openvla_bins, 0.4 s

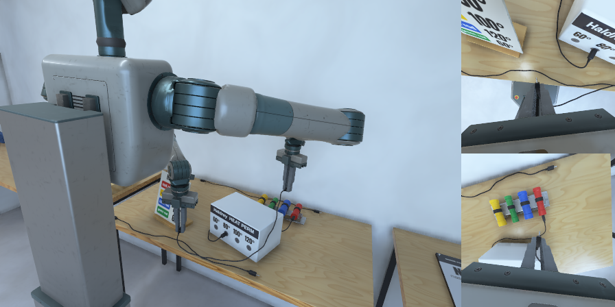R 253 154 1164, -5 95 31, 65 27 -71, 11. L -201 301 1047, -6 93 36, 98 13 -17, 11. Base. Camera 739, 5 -94 -33

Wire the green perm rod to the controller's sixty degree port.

94 172 168 131 82 112 0 163 132 141 123 183 146 0 128 128 128
